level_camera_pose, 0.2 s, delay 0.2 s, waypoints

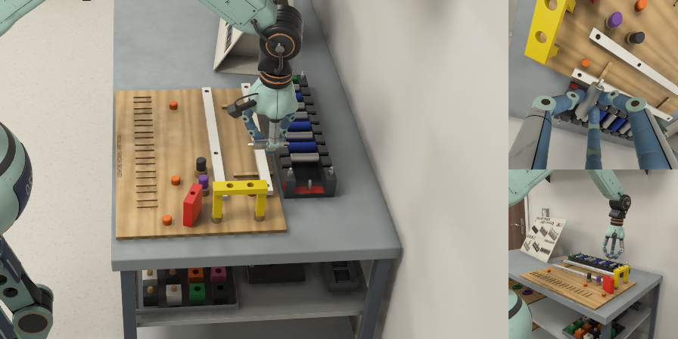R 85 970 1288, -2 99 10, -12 -11 99, 20, tips 0 -22 147, 13 8 145, -13 9 144. Base. Camera 1951, 4 63 78, 100 -6 0
R521742572498599510488489599020t500500500i500500500m500500500 B500500500

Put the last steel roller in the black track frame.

R541752577499600509487491599005t500511495i500494499m501494498
